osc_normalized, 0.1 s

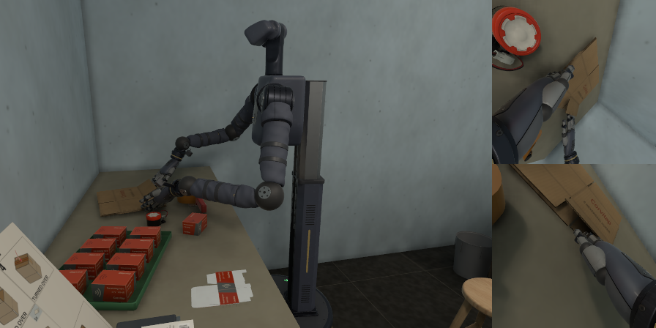R 516 -211 806, -12 -8 -99, 84 52 -14, 30, tips 55 104 74, 27 144 97, 4 153 102, -18 147 96, -40 124 84. L 542 92 914, 54 -81 25, -44 -1 90, 28, tips 55 -104 74, 26 -141 100, 4 -153 102, -17 -145 97, -39 -122 87. Base. Camera 254 1364 1320, -7 -97 -25, -100 7 1

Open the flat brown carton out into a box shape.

[0.000, 0.000, 0.000, 0.000, 0.000, 0.000, 0.69, 0.000, 0.000, 0.000, 0.000, 0.000, 0.000, 0.000, 0.000, 0.000, 0.000, 0.000, 0.000, 0.000, 0.000, 0.000, 0.016, -0.039, 0.012, 0.000, 0.000, 0.000, 0.41, 0.000, 0.000, 0.000, 0.000, 0.000, 0.000, 0.000, 0.000, 0.000, 0.000, 0.000, 0.000, 0.000, 0.000, 0.000, 0.000, 0.000, 0.001]
